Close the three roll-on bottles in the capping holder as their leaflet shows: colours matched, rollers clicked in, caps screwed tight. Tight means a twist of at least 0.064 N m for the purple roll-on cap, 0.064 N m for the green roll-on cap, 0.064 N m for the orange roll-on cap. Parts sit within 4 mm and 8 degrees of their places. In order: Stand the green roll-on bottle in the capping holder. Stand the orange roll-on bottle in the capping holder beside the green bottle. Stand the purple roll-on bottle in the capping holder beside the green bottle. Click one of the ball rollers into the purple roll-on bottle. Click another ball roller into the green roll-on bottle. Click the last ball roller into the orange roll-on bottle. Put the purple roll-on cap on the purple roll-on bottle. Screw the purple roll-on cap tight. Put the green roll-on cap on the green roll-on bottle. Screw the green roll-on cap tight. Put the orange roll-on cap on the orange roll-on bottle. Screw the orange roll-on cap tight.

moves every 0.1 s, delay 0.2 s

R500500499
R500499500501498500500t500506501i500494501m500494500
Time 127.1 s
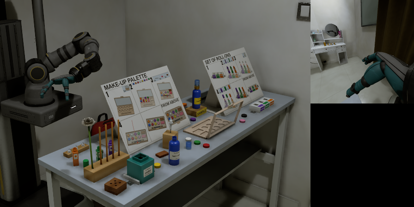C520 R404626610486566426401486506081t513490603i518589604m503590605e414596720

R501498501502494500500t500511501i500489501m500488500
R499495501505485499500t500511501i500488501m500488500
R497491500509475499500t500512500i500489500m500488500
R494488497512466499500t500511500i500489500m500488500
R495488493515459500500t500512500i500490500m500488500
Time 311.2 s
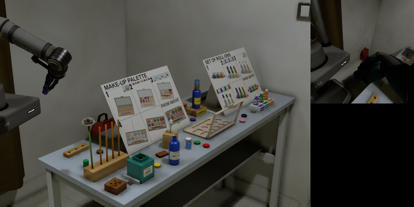C520 R397617607443581512521500598013t513527604i518552605m503554605e349553593

B507446551
B507443554
B507439556
B507437558
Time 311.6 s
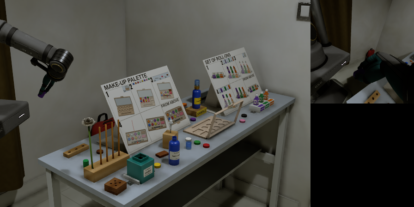C520 R396617598442581504507500600013t513527604i518552605m503554605e351553577

B508435561
B509433563
B509430565
B509428567
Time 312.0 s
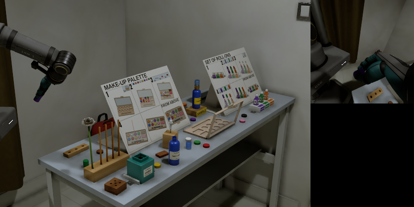C520 R396617586442581495490500600013t513527604i518552605m503554605e354553559

B510427569
B510425570
B510424572
B511422573
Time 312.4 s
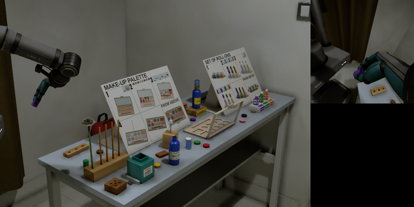C520 R399617571445581482469500595013t513527604i518552605m503554605e366553534

B511421574
B511420575
B511420575
B512419576
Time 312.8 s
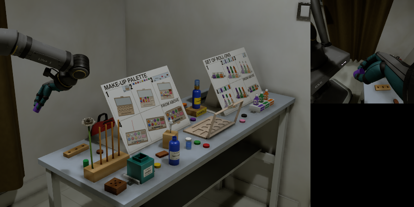C520 R404617560449581473453500588013t513527604i518552605m503554605e376553519

B512419576
B512419577
B511419577
B511418577
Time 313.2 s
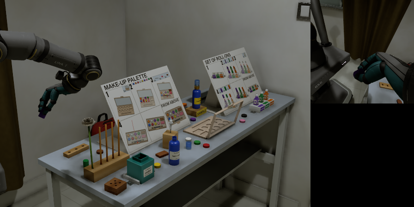C520 R412617547456581463435500576013t513527604i518552605m503554605e394553502

B511418576
B511419576
B511420575
B511421575
